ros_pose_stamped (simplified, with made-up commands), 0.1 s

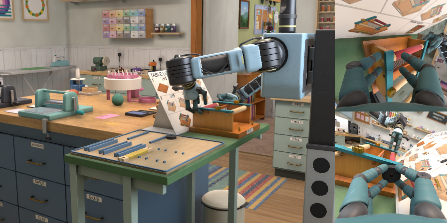R 411 -312 97, 7 100 -2, 95 -6 29, 13, tips 19 -14 129, 19 15 130, -19 15 130, -19 -14 130. L 432 -75 116, -7 -64 -77, -8 -76 64, 39, tips 19 28 131, 19 -27 131, -19 -27 131, -19 27 131. Base. Camera -280 1595 435, 45 -87 -18, -89 -46 0
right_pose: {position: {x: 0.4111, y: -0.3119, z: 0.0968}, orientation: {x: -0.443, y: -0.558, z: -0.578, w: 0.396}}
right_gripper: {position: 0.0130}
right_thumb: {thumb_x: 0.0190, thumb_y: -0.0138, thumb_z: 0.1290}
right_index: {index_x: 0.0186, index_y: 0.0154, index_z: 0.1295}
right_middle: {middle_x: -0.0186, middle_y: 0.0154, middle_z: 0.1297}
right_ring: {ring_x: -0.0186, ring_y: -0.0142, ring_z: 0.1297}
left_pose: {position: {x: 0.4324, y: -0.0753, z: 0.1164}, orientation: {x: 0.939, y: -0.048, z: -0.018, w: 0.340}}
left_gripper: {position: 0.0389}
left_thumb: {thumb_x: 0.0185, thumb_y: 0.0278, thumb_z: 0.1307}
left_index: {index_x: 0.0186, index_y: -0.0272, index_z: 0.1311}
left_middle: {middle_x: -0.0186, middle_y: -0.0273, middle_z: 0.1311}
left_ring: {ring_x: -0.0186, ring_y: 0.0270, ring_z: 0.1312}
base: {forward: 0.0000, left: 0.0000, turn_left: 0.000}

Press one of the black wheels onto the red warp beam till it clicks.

right_pose: {position: {x: 0.4119, y: -0.3080, z: 0.0973}, orientation: {x: -0.444, y: -0.558, z: -0.578, w: 0.396}}
right_gripper: {position: 0.0000}
right_thumb: {thumb_x: 0.0173, thumb_y: 0.0166, thumb_z: 0.1107}
right_index: {index_x: 0.0206, index_y: -0.0315, index_z: 0.0856}
right_middle: {middle_x: -0.0166, middle_y: -0.0315, middle_z: 0.0858}
right_ring: {ring_x: -0.0166, ring_y: 0.0318, ring_z: 0.0867}
left_pose: {position: {x: 0.4325, y: -0.0787, z: 0.1164}, orientation: {x: 0.938, y: -0.048, z: -0.017, w: 0.343}}
left_gripper: {position: 0.0388}
left_thumb: {thumb_x: 0.0185, thumb_y: 0.0277, thumb_z: 0.1306}
left_index: {index_x: 0.0186, index_y: -0.0270, index_z: 0.1311}
left_middle: {middle_x: -0.0186, middle_y: -0.0277, middle_z: 0.1311}
left_ring: {ring_x: -0.0186, ring_y: 0.0266, ring_z: 0.1307}
base: {forward: 0.0000, left: 0.0002, turn_left: 0.000}
